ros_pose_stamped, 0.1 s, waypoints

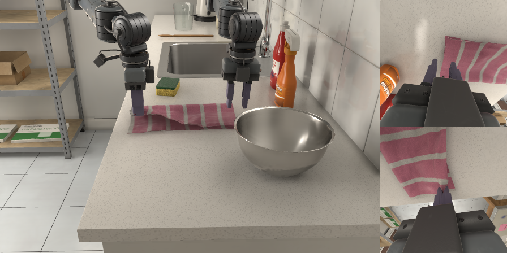R 472 -11 58, 0 0 -100, 100 7 1, 2. L 413 256 50, -1 -4 -100, 1 -100 4, 32. Camera 1312 104 444, -89 2 -46, 2 100 0
right_pose: {position: {x: 0.4718, y: -0.0110, z: 0.0580}, orientation: {x: 0.683, y: 0.730, z: 0.002, w: 0.001}}
right_gripper: {position: 0.0024}
left_pose: {position: {x: 0.4129, y: 0.2561, z: 0.0503}, orientation: {x: 1.000, y: 0.004, z: -0.003, w: 0.019}}
left_gripper: {position: 0.0323}

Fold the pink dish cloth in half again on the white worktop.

right_pose: {position: {x: 0.4763, y: -0.0077, z: 0.0750}, orientation: {x: 0.671, y: 0.741, z: 0.001, w: -0.001}}
right_gripper: {position: 0.0000}
left_pose: {position: {x: 0.4134, y: 0.2564, z: 0.0506}, orientation: {x: 1.000, y: 0.004, z: -0.003, w: 0.019}}
